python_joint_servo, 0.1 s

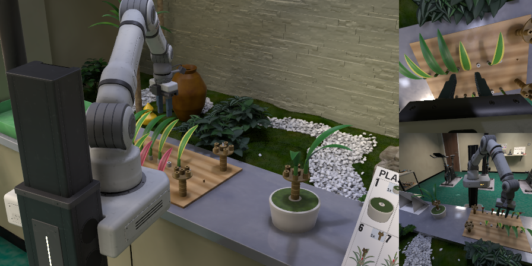R joints -20 54 76 0 50 38, 673 221 207, 0 -1 -100, -31 -95 1, 39. Torso joints 484. Base. Camera -988 -831 999, 80 44 -41, 47 -88 -2
arm.servo_j([-0.349, 0.934, 1.334, -0.007, 0.879, 0.671])
arm.gripper.move(0.039)
torso.move(0.484)
base.move(0.000, 0.000, 0.000)

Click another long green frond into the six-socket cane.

arm.servo_j([-0.383, 1.012, 1.207, 0.004, 0.928, 0.594])
